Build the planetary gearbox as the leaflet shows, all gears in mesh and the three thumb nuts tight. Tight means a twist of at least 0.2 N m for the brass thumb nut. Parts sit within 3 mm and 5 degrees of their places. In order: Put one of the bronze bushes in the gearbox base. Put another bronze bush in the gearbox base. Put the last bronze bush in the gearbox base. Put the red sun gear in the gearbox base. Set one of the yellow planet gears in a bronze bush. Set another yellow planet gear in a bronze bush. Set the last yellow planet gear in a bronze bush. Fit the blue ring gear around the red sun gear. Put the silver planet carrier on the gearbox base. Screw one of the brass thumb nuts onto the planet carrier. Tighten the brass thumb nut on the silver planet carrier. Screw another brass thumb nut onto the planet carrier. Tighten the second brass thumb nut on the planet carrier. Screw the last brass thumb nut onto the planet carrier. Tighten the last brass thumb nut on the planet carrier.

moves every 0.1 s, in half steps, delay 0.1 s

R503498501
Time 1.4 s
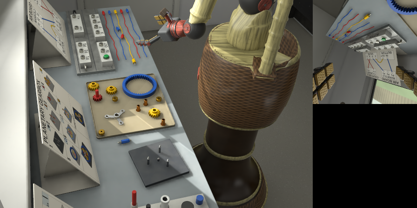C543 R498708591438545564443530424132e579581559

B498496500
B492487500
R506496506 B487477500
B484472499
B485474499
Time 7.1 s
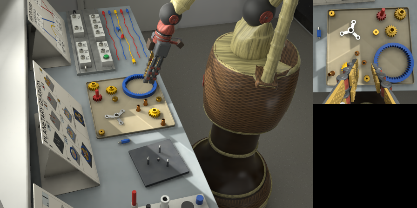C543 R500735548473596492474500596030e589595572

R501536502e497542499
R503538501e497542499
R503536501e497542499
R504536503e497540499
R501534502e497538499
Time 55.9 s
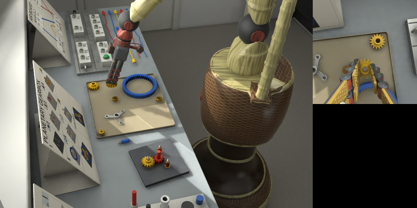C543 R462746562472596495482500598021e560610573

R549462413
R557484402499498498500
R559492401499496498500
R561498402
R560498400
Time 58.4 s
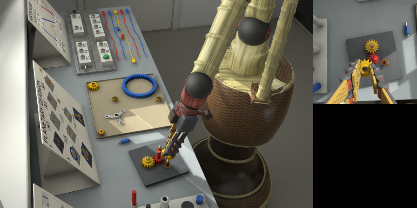C543 R518744461473596493475500597021e581612535

R503510501500504500500
R504522500500508500500
R504530500
R503528501
R501522502
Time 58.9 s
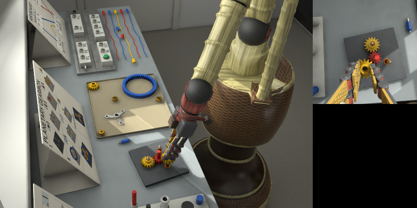C543 R519750461473596494479500598021e579615532

R502516504
R502512504
R503514501
R503514501
R503514501
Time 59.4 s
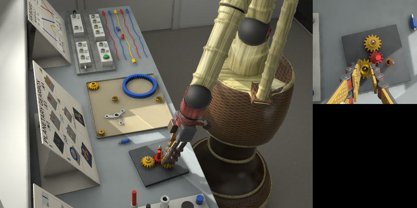C543 R519756461472596494479500598021e578617530

R501512502
R502510504
R502504504
hold
hold
R503498501502500499510
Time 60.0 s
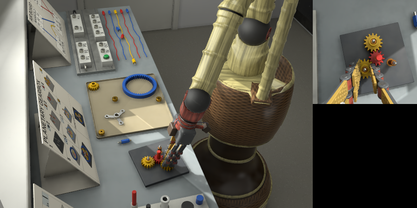C543 R518758461473596494479500598021e577618529

hold
R504498503500500500500
hold
hold
hold
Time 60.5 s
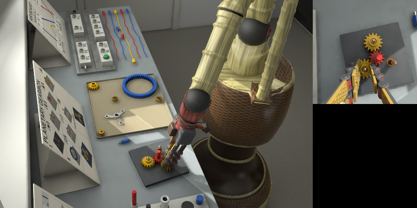C543 R519758461473596494479500598030e577618529

hold
R500496500
hold
hold
hold
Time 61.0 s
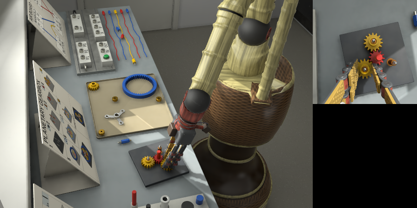C543 R519758461473596494479500598032e577619529

R501468502
R499438507500500500507
R484422526
R465428550500502500500
R450450572e496480548
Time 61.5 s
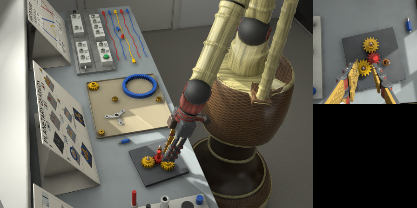C543 R516747465473596494479500598032e579611537

R440474584
R438492592
R435494591501502502500
R436496593
R436496593501502502500
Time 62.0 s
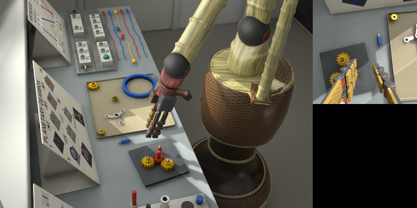C543 R500742488473596494480501598039e576608549

R436496593
R436498593501502502500
R435496591
R435496591
R436496593
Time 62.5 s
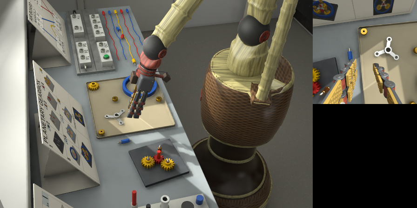C543 R480742515473596494481501598039e569607557

R436498593501502502500
R435496591
R435496591
R436496593501502502500
R436498593
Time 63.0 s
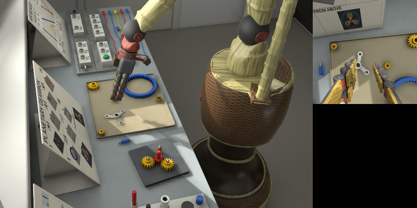C543 R465742537473596494481501598039e560609565

R436496593
R438496592504502503500
R437502590
R438510589501502502500
R448530577
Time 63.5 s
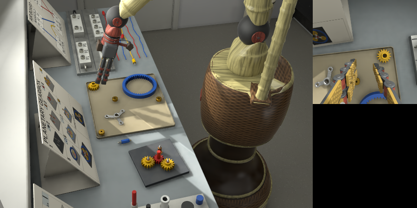C543 R446743564473596494483501598039e549614573

R459550560501502502500
R479560534
R495552512
R503528501
R504506500
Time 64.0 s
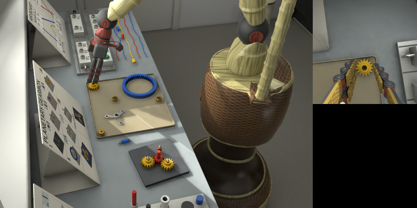C543 R440756572473596495483501599039e539622576

hold
R503498501
R501500502
R501508502
R503516501
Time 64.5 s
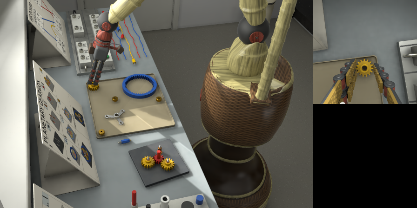C543 R440757572472596495483500599039e539622576

R503516501
R503512501
R503506501
R503504501
hold
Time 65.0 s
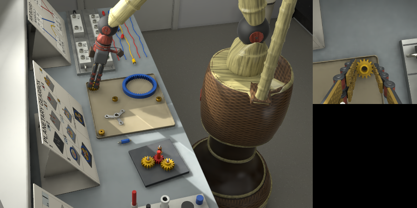C543 R440761572472596495483500599039e537624576

hold
R501496502500500500462
hold
hold
hold
hold
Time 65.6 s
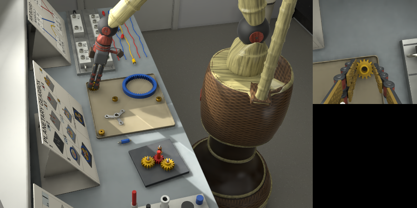C543 R440761572472596495483500599031e537624576

hold
hold
hold
hold
hold
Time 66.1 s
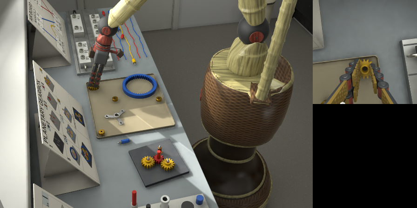C543 R440761572472596495483500599021e537624576

hold
hold
R503468501
R504438500498496501500
R513412486499488503500
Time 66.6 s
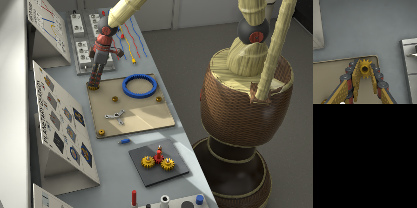C543 R440757572472596495483500599021e540621576

R527410470500482500500
R543430444502478499500
R559460424499476498500
R570484411499476498500
R570492411499476498500
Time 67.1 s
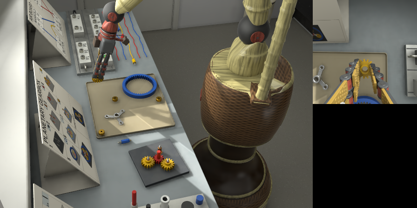C543 R450741558473596490466500594021e554611571

R572496410499476498500
R572498410499476498500
R572498410497476499500
R572496410497476499500
R572496410499476498500
